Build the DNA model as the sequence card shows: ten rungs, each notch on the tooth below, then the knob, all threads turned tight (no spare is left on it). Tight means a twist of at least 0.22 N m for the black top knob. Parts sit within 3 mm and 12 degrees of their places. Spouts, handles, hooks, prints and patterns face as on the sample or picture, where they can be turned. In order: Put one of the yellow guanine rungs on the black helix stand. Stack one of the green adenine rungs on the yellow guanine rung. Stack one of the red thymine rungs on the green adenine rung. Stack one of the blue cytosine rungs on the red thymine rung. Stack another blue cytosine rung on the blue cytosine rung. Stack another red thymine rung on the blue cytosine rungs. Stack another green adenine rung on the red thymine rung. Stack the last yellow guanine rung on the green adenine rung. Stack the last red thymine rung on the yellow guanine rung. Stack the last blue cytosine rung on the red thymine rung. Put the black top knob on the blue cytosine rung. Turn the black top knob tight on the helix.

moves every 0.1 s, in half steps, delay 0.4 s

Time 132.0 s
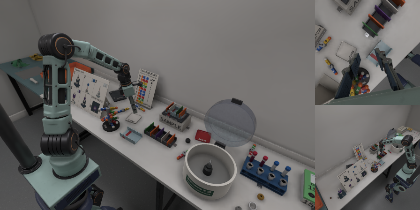C537 R471669464522597507531500405047e408553403

R591526445505496485500
R587528447505496485500
R587530447505494485500
R586530448505494485500
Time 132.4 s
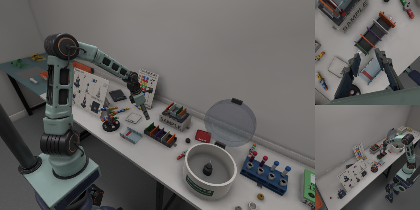C537 R489673454530595511533500406047e415553402

R587532447507496485500
R585534446506496487500
R583538448506496487500
R584540450507494485500
